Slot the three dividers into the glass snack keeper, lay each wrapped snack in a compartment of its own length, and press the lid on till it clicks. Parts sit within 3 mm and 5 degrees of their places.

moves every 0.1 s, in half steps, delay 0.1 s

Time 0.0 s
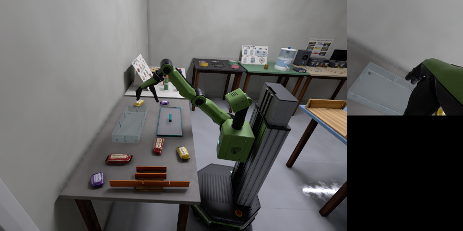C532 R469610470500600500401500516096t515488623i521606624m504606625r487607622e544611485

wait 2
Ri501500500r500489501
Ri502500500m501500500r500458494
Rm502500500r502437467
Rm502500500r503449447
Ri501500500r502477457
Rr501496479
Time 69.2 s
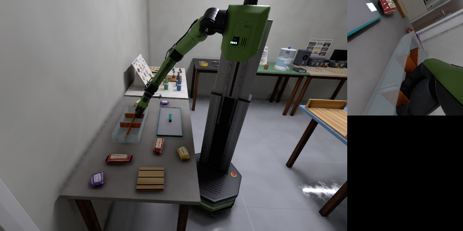C532 R447660508454589496489490401017t515531624i524564626m507563625r490540564e509561553

hold
hold
R498468499502496494500t500492500i500509500m500509500
R496440499507492488500t500484500i500517500m500517500
R497434497516498485500t500477500i500522500m500521500
R499448496526508488500i500517500m500516500
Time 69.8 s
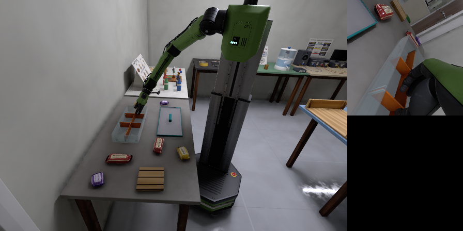C532 R446652507459591498492494400039t515520624i523574626m506574625r490540566e504554556

R499460496531518496500i500509500m500509500
R501470498532526505500
R502476505532532512500
R504480512530538517500
R508484520527542518500
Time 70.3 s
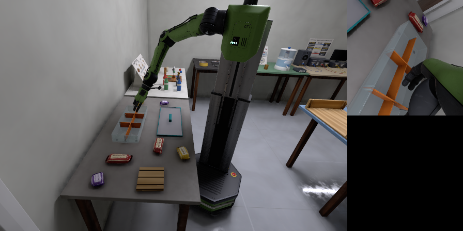C532 R446643509461586532470521407065t515506624i524587626m506587625r490540566e494538556

R512488526527546518500
R519490530528550516500
R523492530527554514500
R525492526526558511500
R523490523523558508500
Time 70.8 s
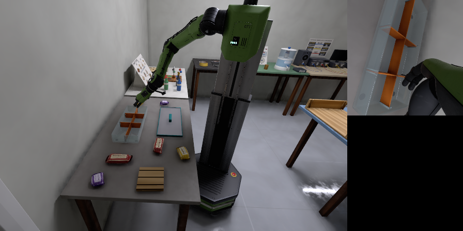C532 R451640517473570566430533437065t515506624i523587626m506587625r490540566e501550556

R519492518519548505500
R514494514514534503500
R508496507508518501500
hold
hold
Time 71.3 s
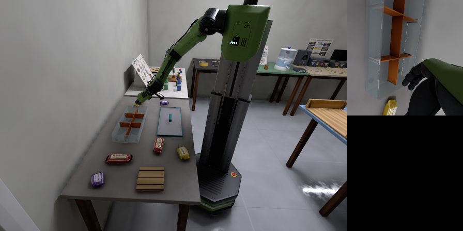C532 R456638521494560580413536466065t515506624i523587626m506587625r490540566e506562549

hold
B500500499
B500500492
B500500479
R501500503 B500500463
R501500504500502500500 B500500449
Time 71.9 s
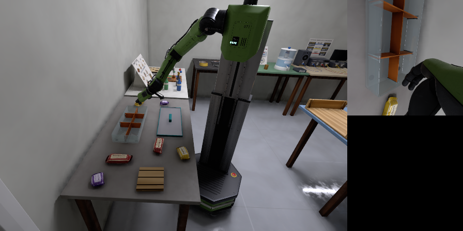C532 R457638524496560580412537468065t515506624i523587626m506587625r490540566e507562551

B500500438
R501500503 B500500430
B500500426
B500500426
B500500429
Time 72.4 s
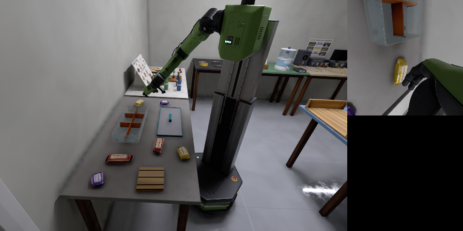C532 R467638556515559579407536490065t515506624i523587626m506587625r490540566e522562570

B500500436
B500500445
B500500457
R499498497 B500500472
B500500488
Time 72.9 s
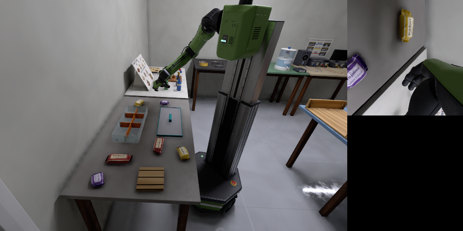C532 R483638583532560574407536510065t515506624i523587626m506587625r490540566e540562585

R497498497
hold
hold
hold
R501502496497510509500
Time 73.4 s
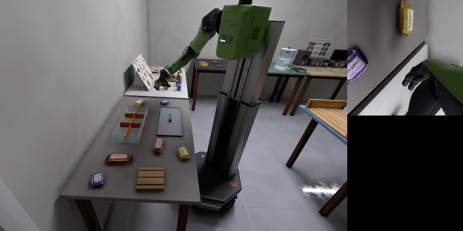C532 R484638585533559573408536512065t515506624i523587626m506587625r490540566e542562586

R503506491491524518500
R505512485489536526500
R509514482484544533500
R509514480485548537500
R509516480485548537500
